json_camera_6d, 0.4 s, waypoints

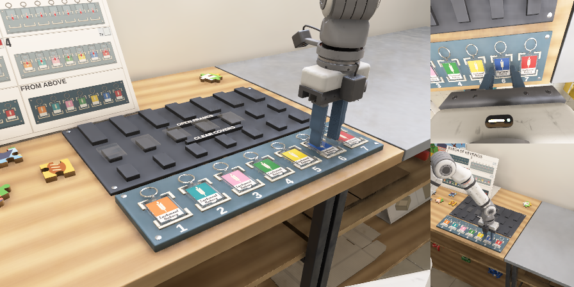R 187 -15 655, -2 88 47, 81 -26 52, 34. Camera 317, 2 -88 -47
{"arm": {"position": [0.187, -0.015, 0.655], "rotation": [-0.579, -0.397, 0.712, 0.815, -0.257, 0.519], "gripper": 0.034}}

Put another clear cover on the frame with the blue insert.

{"arm": {"position": [0.187, -0.008, 0.659], "rotation": [-0.579, -0.397, 0.712, 0.815, -0.258, 0.519], "gripper": 0.033}}
